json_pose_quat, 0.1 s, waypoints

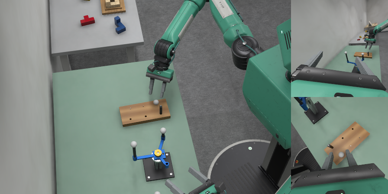R 399 -415 881, 40 33 -85, 62 -78 -2, 42. L 604 93 1138, 24 -97 -7, -88 -18 -43, 110. Camera 1011 638 2488, -28 -53 -80, -87 50 -3
{"right": {"position": [0.399, -0.415, 0.881], "rotation": [0.096, -0.910, -0.314, -0.252], "gripper": 0.042}, "left": {"position": [0.604, 0.093, 1.138], "rotation": [0.292, 0.461, -0.569, 0.615], "gripper": 0.110}}

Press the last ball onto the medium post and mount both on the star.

{"right": {"position": [0.400, -0.414, 0.877], "rotation": [0.095, -0.911, -0.314, -0.250]}, "left": {"rotation": [0.292, 0.461, -0.568, 0.616]}}
